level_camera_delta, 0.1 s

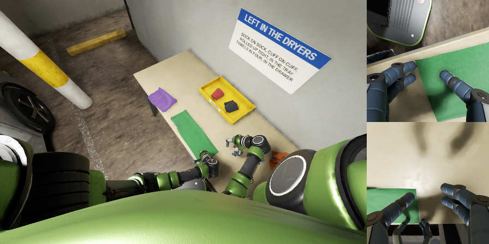R 316 867 239, -12 99 -8, 62 2 -78, 42, tips 0 -30 145, 12 29 146, -12 29 147. L 134 946 177, -1 100 3, -22 -3 98, 38, tips 0 28 145, 12 -27 146, -12 -27 147. Base. Head 0 63. Camera 1784, 0 89 45, 100 0 0

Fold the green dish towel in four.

R500500500500500500501t500500500i500501500m500500500 L500500502501500500492t500495500i500505500m500505500 B500500500 E500500
